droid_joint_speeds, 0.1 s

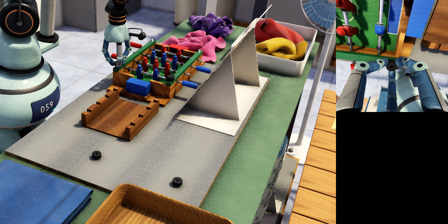R joints -43 6 141 -14 26 166, 198 206 103, 0 1 -100, -36 -93 -1, 19, tips 0 -18 146, 15 9 145, -15 9 146. Torso joints 230. Base. Camera 885 -962 726, -32 79 -52, 91 41 6

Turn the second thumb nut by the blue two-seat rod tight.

[0.00, 0.00, 0.00, 0.00, 0.00, 0.00, 0.97, 0.000, -0.031, 0.020, 0.040, 0.020, 0.030, -0.043, 0.038, 0.040, 0.000, 0.000, 0.000, 0.00]
